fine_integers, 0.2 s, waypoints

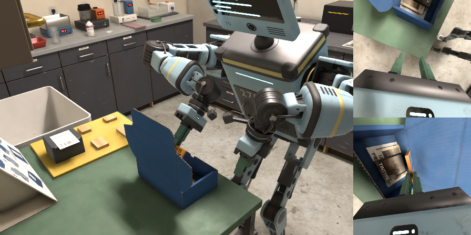R 559 -7 998, 73 0 -68, 68 0 73, 6. L 529 241 1022, 6 -27 -96, -99 -17 -2, 39. Base. Camera 1094 653 1562, -56 -68 -48, -75 66 -5
55903,-659,99849,17335,17395,7508,595,52939,24134,102245,22587,-19097,3339,3922,0,0,0

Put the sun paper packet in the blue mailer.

56266,-466,98348,17327,17387,7505,1,52949,24158,102222,22587,-19094,3340,3922,2,8,1
